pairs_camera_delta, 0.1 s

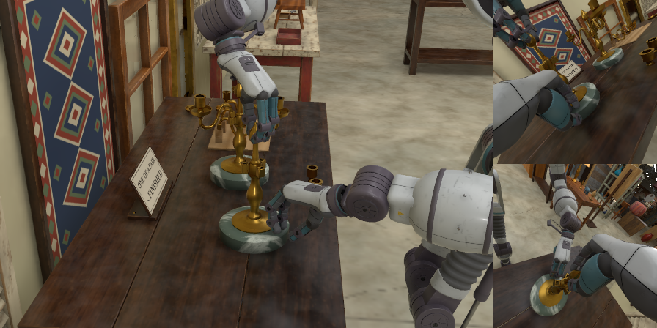R 22 -71 1283, -1 89 45, 52 38 -76, 19, tips 21 38 153, 31 78 154, 5 78 154. L 91 143 1324, -33 73 59, 73 59 -33, 14, tips 21 -41 153, 30 -75 155, 6 -75 155. Camera 741, 1 -90 -43

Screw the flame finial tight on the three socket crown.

R: position x=-1 y=+1 z=-1 rotation rx=-1.1 ry=+18.7 rz=+9.6 grip=-15 thumb thumb_x=+2 thumb_y=+19 thumb_z=-6 index index_x=-2 index_y=-14 index_z=-5 middle middle_x=+0 middle_y=-6 middle_z=-2 | L: position x=+1 y=+10 z=+5 rotation rx=-0.3 ry=+0.7 rz=-1.3 grip=-1 thumb thumb_x=+0 thumb_y=+0 thumb_z=+0 index index_x=+0 index_y=-1 index_z=+0 middle middle_x=+0 middle_y=+3 middle_z=+1
